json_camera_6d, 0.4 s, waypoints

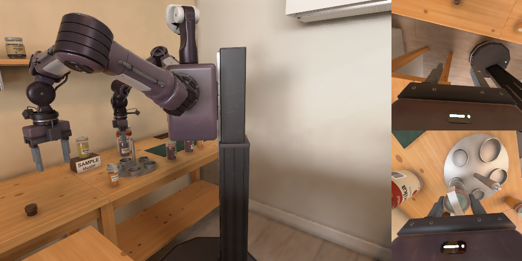R -387 54 1289, 3 97 25, 42 21 -88, 59. L -425 97 722, 4 97 24, 56 -22 80, 68. Base. Camera 494, -3 -97 -25
{"right": {"position": [-0.387, 0.054, 1.289], "rotation": [0.906, -0.133, 0.402, 0.422, 0.210, -0.882], "gripper": 0.059}, "left": {"position": [-0.425, 0.097, 0.722], "rotation": [-0.829, -0.107, 0.549, 0.558, -0.223, 0.799], "gripper": 0.068}, "base": [0.000, 0.000, 0.000]}

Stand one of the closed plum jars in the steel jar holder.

{"right": {"position": [-0.386, 0.070, 1.293], "rotation": [0.906, -0.133, 0.402, 0.422, 0.209, -0.882], "gripper": 0.050}, "left": {"position": [-0.425, 0.097, 0.722], "rotation": [-0.829, -0.107, 0.549, 0.558, -0.222, 0.800], "gripper": 0.068}, "base": [0.000, 0.000, 0.000]}
